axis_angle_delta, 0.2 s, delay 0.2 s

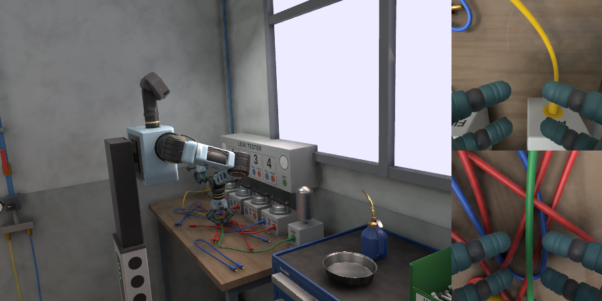R 344 9 15, 0 -1 -100, -97 25 0, 23, tips 19 -20 109, 19 20 109, -19 20 109, -19 -20 109. L 442 479 101, 0 0 -100, 0 100 0, 23, tips 19 19 109, 19 -20 109, -19 -20 109, -19 20 109. Base. Camera -317 -1503 674, 42 89 -17, 89 -44 -7

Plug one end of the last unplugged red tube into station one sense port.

right position: 0.0 -0.1 -0.9; rotation: -0.44 -0.49 -0.75 0.1; gripper: 1.4; thumb: 0.0 0.5 0.0; index: 0.0 -0.5 0.0; middle: 0.0 -0.5 0.0; ring: 0.0 0.5 0.0
left position: 0.0 0.0 0.0; gripper: 2.3; thumb: 0.0 0.0 0.0; index: 0.0 0.0 0.0; middle: 0.0 0.0 0.0; ring: 0.0 0.1 0.0
base: 0.0 0.0 0.0
